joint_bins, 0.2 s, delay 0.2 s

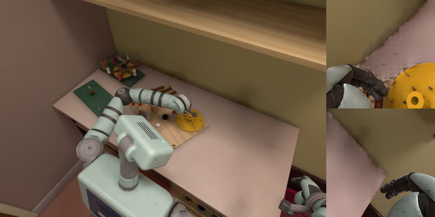R joints -66 88 134 104 155 -123 59, 325 -458 331, 0 0 -100, 100 0 0, 81, tips 13 -10 103, 18 89 104, 3 90 105. L joints 108 40 -69 95 97 -115 125, 606 21 85, 0 1 -100, -98 -18 0, 38, tips 13 -14 105, 21 -64 105, 6 -65 105. Torso joints 112. Base. Camera 25 -220 919, 51 35 -79, 53 -84 -3

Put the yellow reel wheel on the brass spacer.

128 128 128 128 128 128 128 255 128 128 128 128 128 128 128 128 128 128 125 128 125 127 129 127 129 128 128 128 128 128 128 128 128 128 128 128 128 128
